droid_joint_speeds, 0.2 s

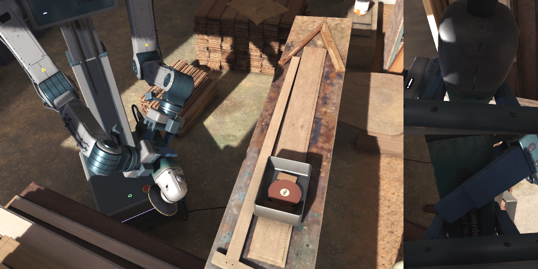R joints 41 -15 55 38 -99 22, 667 74 958, -19 73 -66, 19 68 71, 59. L joints 19 -9 96 30 -90 -154, 632 52 971, 33 -62 -71, -18 69 -70, 59. Torso joints 864. Camera 1357 -64 1746, -66 25 -71, 42 90 -8

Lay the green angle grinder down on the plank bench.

[0.00, 0.00, 0.00, 0.00, 0.00, 0.00, 0.56, 0.00, 0.00, 0.00, 0.00, 0.00, 0.00, 0.55, 0.000]
